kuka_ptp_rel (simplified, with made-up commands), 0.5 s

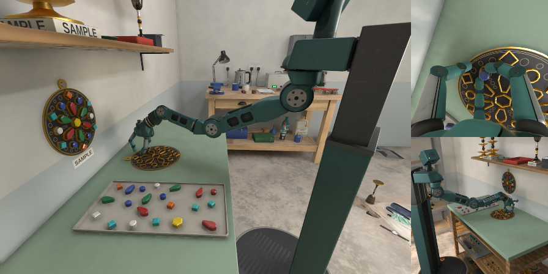R joints -23 57 48 28 -53 148, 693 325 25, 20 24 -95, -63 -71 -31, 30, tips 0 -26 153, 18 10 149, -20 11 151. Torso joints 511. Base. Camera -153 714 478, 63 -66 -40, -72 -69 0

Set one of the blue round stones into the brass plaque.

PTP_REL {A1 0.01, A2 0.17, A3 -0.46, A4 0.09, A5 0.22, A6 -0.15}
GRIP(39.0)
SET_index({index_x 5.6, index_y 3.2, index_z 3.0})
SET_middle({middle_x -2.6, middle_y 0.9, middle_z 1.2})
